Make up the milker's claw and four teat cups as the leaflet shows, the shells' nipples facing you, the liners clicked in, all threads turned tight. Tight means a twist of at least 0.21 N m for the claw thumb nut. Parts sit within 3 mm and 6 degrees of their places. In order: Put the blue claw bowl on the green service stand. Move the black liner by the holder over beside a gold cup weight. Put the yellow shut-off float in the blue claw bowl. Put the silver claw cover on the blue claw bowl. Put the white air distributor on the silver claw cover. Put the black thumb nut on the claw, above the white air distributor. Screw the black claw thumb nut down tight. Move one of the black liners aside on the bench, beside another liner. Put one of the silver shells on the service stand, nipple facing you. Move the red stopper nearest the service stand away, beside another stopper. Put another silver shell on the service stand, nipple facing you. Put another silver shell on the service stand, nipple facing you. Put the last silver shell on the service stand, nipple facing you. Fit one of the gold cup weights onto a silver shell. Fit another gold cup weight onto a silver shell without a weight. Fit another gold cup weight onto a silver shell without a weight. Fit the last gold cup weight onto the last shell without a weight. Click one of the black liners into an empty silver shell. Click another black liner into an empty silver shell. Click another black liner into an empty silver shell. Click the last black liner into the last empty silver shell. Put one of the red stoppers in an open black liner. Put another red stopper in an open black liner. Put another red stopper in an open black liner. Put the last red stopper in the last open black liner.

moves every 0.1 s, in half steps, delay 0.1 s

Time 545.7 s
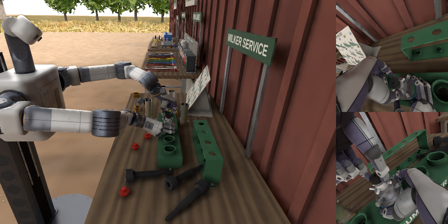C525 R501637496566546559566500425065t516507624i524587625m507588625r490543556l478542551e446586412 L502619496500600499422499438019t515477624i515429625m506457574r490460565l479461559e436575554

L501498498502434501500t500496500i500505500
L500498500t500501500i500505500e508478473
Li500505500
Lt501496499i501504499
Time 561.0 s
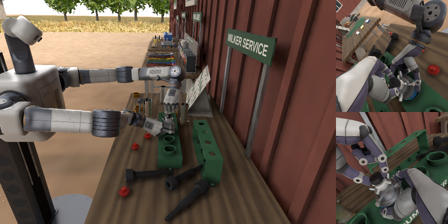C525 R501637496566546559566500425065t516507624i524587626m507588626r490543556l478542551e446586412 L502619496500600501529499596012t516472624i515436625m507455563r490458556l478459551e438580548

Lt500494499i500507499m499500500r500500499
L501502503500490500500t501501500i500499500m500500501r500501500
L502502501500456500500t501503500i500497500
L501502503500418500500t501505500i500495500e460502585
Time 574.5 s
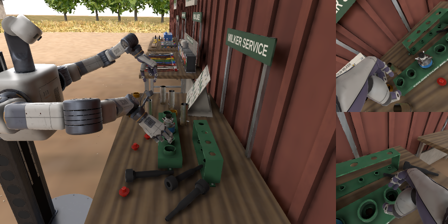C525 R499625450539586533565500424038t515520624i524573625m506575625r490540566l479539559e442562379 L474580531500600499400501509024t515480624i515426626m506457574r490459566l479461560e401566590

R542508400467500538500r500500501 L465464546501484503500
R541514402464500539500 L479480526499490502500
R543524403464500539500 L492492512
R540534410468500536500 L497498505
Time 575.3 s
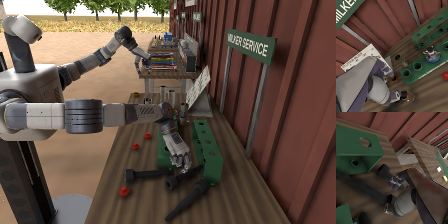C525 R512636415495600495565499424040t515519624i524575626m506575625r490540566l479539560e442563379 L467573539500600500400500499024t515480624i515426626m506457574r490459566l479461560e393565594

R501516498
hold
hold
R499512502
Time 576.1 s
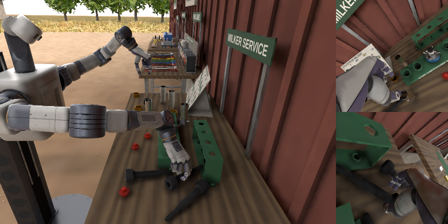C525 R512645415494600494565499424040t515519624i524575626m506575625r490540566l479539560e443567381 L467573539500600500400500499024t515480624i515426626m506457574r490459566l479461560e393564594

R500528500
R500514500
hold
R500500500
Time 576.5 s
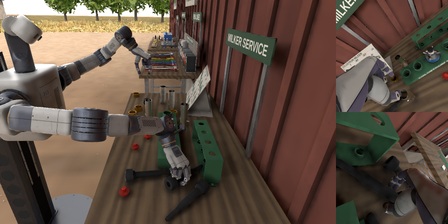C525 R512650415494600494565499424040t515519624i524575626m506575625r490540566l479539560e444571382 L467573539500600500400500499024t515480624i515426626m506457574r490459566l479461560e393564594

Rt500505500i500495500m500495500
hold
Rt500505500i500494500m500495500
Rt500504500i500494500m500495500
Rt500504500i500494500m500495500
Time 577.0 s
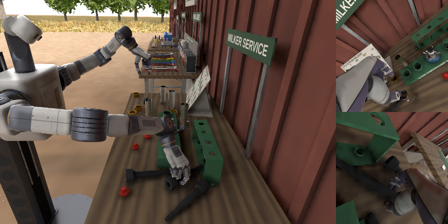C525 R512650415494600494565499424030t515524624i524569626m506569625r490540566l479539560e444571382 L467573539500600500400500499024t515480624i515426626m506457574r490459566l479461560e393564594

Rt500504500i500494500m500495500
Rt500504500i500494500m500495500
Rt500501500i500498500m500499500
Rt501516495i499492497m500493496r500500498l500500499
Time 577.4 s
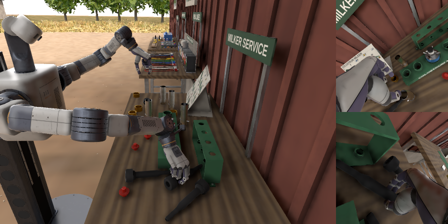C525 R512650415494600494565499424023t515526625i524564626m506564626r490540566l479539560e444571382 L467573539500600500400500499024t515480624i515426626m506457574r490459566l479461560e393564594

Rt503532488i498485494m500486493r500500497l500500497
Rt505541481i497480492m499481491
Rt505538482r500500497l501500497
Rt505538482i496479492m499480491r500500497l501500497
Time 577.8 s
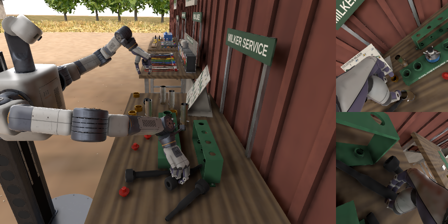C525 R512650415494600494565499424017t515531624i524563625m506563625r490540563l479539557e444571382 L467573539500600500400500499024t515480624i515426626m506457574r490459566l479461560e393565594

Rm500481491
Rt504535483r500500497l500500498
Ri498480492l500500498
hold
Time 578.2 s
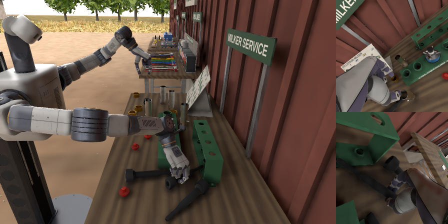C525 R512650415494600494565499424012t516533623i522561625m507560624r490540560l479539554e444571382 L467573539500600500400500499024t515480624i515426626m506457574r490459566l479461560e393564594

R498498499m498484492r500501497l500501498
R489498499
R478492499
R476472500
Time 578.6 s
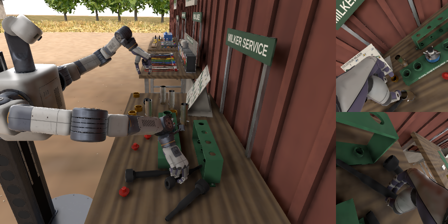C525 R511650415494600494565499424011t515534623i524560625m506560624r490541557l479540552e443571381 L467573539500600500400500499024t515480624i515426626m506457574r490459566l479461560e393564594

R482448500r500501499l500501499
R491422500
R497406501e489446490 L500500500
R500396500r499502499l500501500e487440494
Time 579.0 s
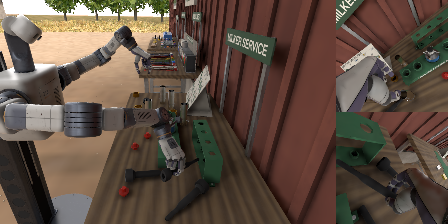C525 R508638415494600494565499424011t515534623i524560625m506560624r490542556l478541551e442565378 L467573539500600500400500499024t515480624i515426626m506457574r490459566l479461560e393564594

R501394503
R505406504497492496500
R510424511494482493500
R519460522492466489500
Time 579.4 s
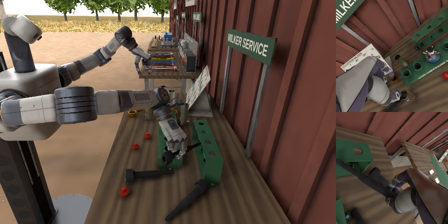C525 R508618415496600492568497427011t515534623i524560625m506560624r490543556l478542551e439554376 L467573539500600500400500499024t515480624i515426626m506457574r490459566l479461560e393564594

R528494531489452486500
R532512535486446482500
R532516535486444482500
R530514536486444482500
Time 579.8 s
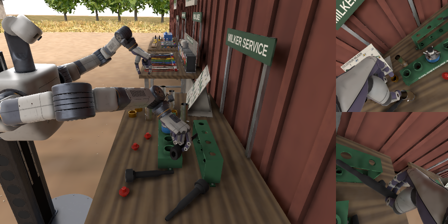C525 R514616421510598485587484453011t515534623i524560625m506560624r490543556l478542551e438551376 L467573539500600500400500499024t515480624i515426626m506457574r490459566l479461560e393564594

R530514534486444482500
R530516534487444481500
R531518532489446482500
R530524531488448483500
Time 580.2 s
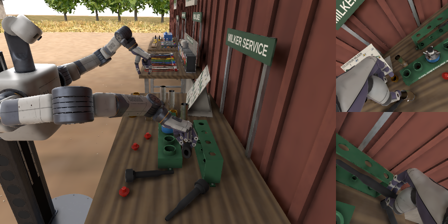C525 R521619428528594483595470491011t515534623i524560625m506560624r490543556l478542551e438553374 L467573539500600500400500499024t515480624i515426626m506457574r490459566l479461560e393564594

R527532528490452484500
R517550517493468490500
R506568505
R502574501501498498500
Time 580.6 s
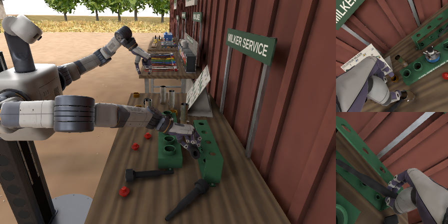C525 R526627433540591486591463519011t515534623i524560625m506560624r490543556l478542551e439558373 L467573539500600500400500499024t515480624i515426626m506457574r490459566l479461560e393564594

R501572498
R500562500
R500550500
R500536500
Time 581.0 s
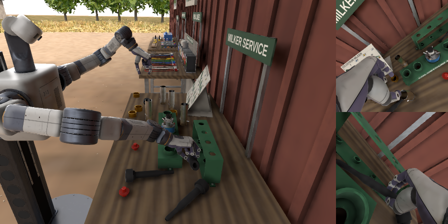C525 R526641433540590486591462519011t515534623i524560625m506560624r490543556l478542551e441568374 L467573539500600500400500499024t515480624i515426626m506457574r490459566l479461560e393564594

R500528500
R499516502
hold
hold
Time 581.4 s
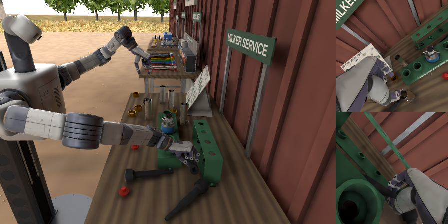C525 R526646433541590487591462519011t515534623i524560625m506560624r490543556l478542551e441572375 L467573539500600500400500499024t515480624i515426626m506457574r490459566l479461560e393564594

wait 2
R502500492500490500500e494488489
R505500485500480500500e490488478
R506498483500472500500e486500465
R507500490500466500500e481520456
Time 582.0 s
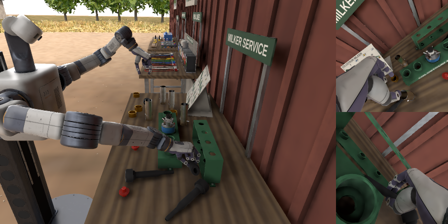C525 R527646432541590489589462525011t515534623i524560625m506560624r490543556l478542551e441571373 L467574539500600500400500499024t515480624i515426626m506457574r490459566l479461560e393564594

R507500499500460500500e483526461
R507500508500460500500e488526470
R507498514500460500500e491520482
R505498518500460500500e498512495
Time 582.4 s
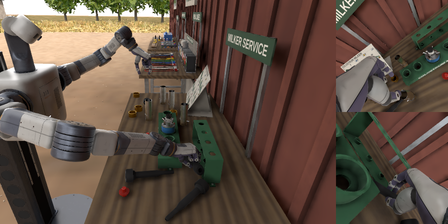C525 R528646432543590500580463547011t515534623i524560625m505560624r490543556l478542551e437575366 L467574539500600500400500499024t515480624i515426626m506457574r490459566l479461560e393564594

R502500514502460501500i496480491e503494504
R501500512502460501500
R501498512501460498500
R498500514501460498500
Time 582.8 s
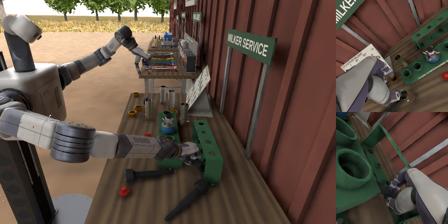C525 R529646435541591512564463567011t515534623i520561625m505560624r490543556l478542551e438574366 L467573539500600500400500499024t515480624i515426626m506457574r490459566l479461560e393564594

R494500517500462500500
R493498521500462500500t503533484m500486493
R489498528499462502500
R490500535499462502500
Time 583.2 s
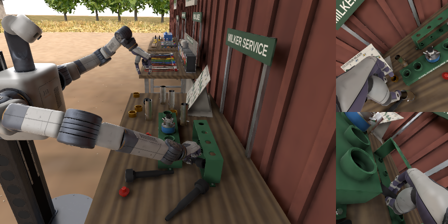C525 R528646439537590522543462582011t515533623i520561625m505559624r490543556l478542551e441569374 L467573539500600500400500499024t515480624i515426626m506457574r490459566l479461560e393564594

R497500539500464500500
R504500539502466501500
R501500536502472501500
R494500532500480500500
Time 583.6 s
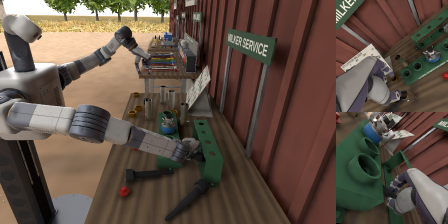C525 R527646447530590531520462590011t515533623i520561625m505559624r490543556l478542551e444572384 L467573539500600500400500499024t515480624i515426626m506457574r490459566l479461560e393564594

R490500522500498500500t502533484
R493498510500512500500
R496498505500520500500
R498500504500520500500
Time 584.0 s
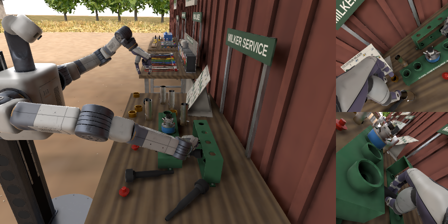C525 R526646451528590532516462591011t515533623i520561625m505559624r490543556l478542551e445573387 L467573539500600500400500499024t515480624i515426626m506457574r490459566l479461560e393564594

R500500513500514500500
R501498521
R501498527
R503500526e504498524
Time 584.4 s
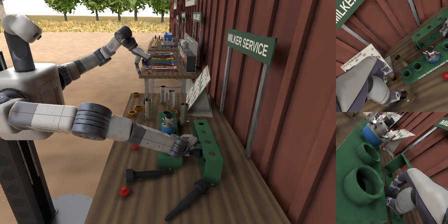C525 R526646454531590529525462589011t515533623i520561625m505560624r490543556l478542551e444571385 L467573539500600500400500499024t515480624i515426626m506457574r490459566l479461560e393564594

R505500527500504500500t501533484e503494526
R506500525500508500500e503494521
R505498527500512500500
R504500524500516500500
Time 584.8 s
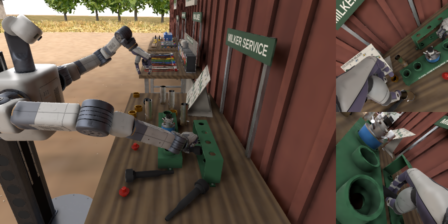C525 R526646459531590529528462588011t513534623i520560625m505560624r490543556l478542551e445570390 L467573539500600500400500499024t515480624i515426626m506457574r490459566l479461560e394564594

R505498527500518500500
R506500525501518498500
R503500526501516498500
R499500526500516500500
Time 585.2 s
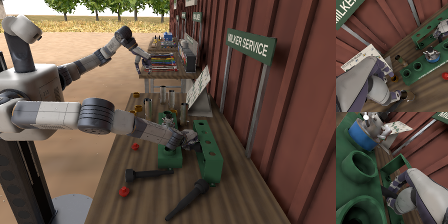C525 R528646464535590525538462585011t512534623i520560625m505561624r490543556l478542551e446570392 L467573539500600500400500499024t515480624i515426626m506457574r490459566l479461560e393564594

R498498528500516500500
R501500527500516500500
R503500526500518500500
R503500521500520500500
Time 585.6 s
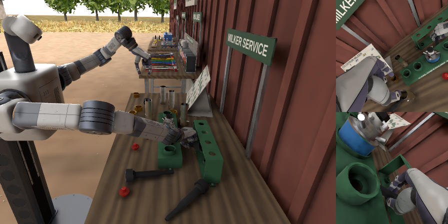C525 R528646469537590521547462580011t512534623i520560625m505561624r490543556l478542551e446572392 L467573539500600500400500499024t515480624i515426626m506457574r490459566l479461560e393564594

R502500514500522500500
R503500508500522500500e496538485
R504498511500522500500
R506498511500522500500t505532485m500484492
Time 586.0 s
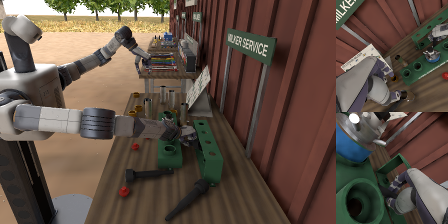C525 R529646472540590515558462572011t512534623i520560625m505561624r490543556l478542551e446577392 L467573539500600500400500499024t515480624i515426626m506457574r490459566l479461560e393564594

R506498511500522500500
R505500509501524498500
R503500508501524498500
R501500507500524500500
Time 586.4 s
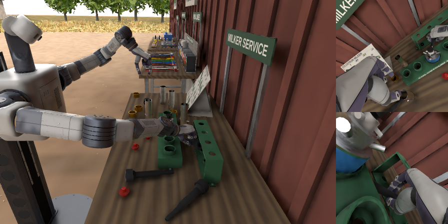C525 R530646474542590508569462562011t512534623i520560625m505561624r490543556l478542551e446583393 L467573539500600500400500499024t515480624i515426626m506457574r490459566l479461560e394564594

R501498507500524500500
R500500509500524500500
R499500511500524500500
R499500511498522499500e504498535
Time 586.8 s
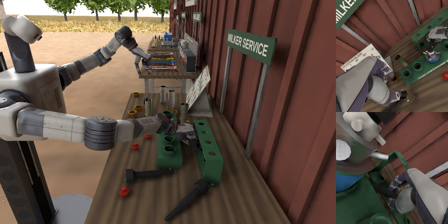C525 R530646475543590502579462549011t512534623i520560625m505561624r490543556l478542551e446587396 L467573539500600500400500499024t515480624i515426626m506457574r490459566l479461560e394564594

R499500511498522499500
R499498511500518500500
R500500509500512500500
R501500503
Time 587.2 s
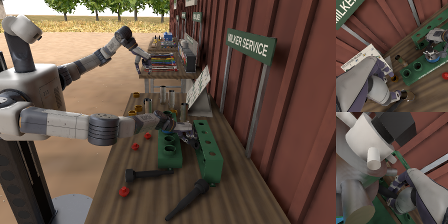C525 R530646477542590495585462537011t512534623i520560625m505561624r490543556l478542551e446587403 L467573539500600500400500499024t515480624i515426626m506457574r490459566l479461560e393564594

hold
Rt506532485
hold
R499500497500494500500 L502504496502500496500
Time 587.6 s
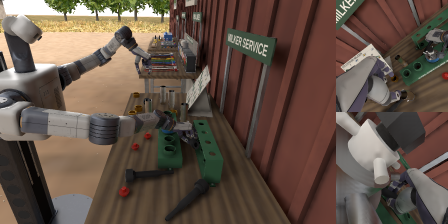C525 R530646478542590494586462535011t512534623i520560625m505561624r490543556l478542551e446587404 L467573539500600500400500499024t515480624i515426626m506457574r490459566l479461560e393564594

R500500491500484500500 L502514490504498491500
R500500485500474500500 L504532478508494482500
R500498482500466500500 L507552461512490470500
R499498484500462500500 L508570449515488458500e504520500
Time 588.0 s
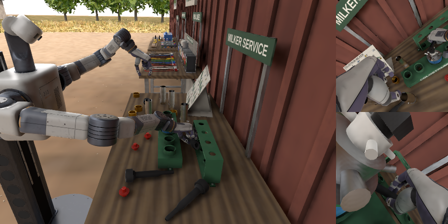C525 R530646476543590498582462543011t513534623i520560625m505560624r490543556l478542551e446586400 L468576537506600503400507497024t515480624i515426626m506457574r490459566l479461560e393565594

R497498488502460501500 L511584439518488451500e524524491
R495500487502460501500 L512592433520486448500e551534480
R494500484500460500500 L514594432519486445500e579548459
R494502480500462500500 L515592430519486445500e596560441
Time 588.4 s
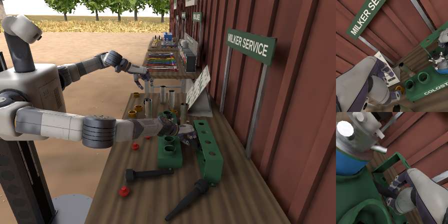C525 R529646474542590510567462564011t513534623i520560625m505560624r490543556l478542551e446582392 L471592527536592517408538491024t515480624i515426626m506457574r490459566l479461560e398571592

R493500477500462500500 L512590426522488444500e606574419
R496500471500466500500 L508580426523490451500
R499494469500474500500 L502562430520492461500
R498500466501480503500 L499548436519494469500e554584417
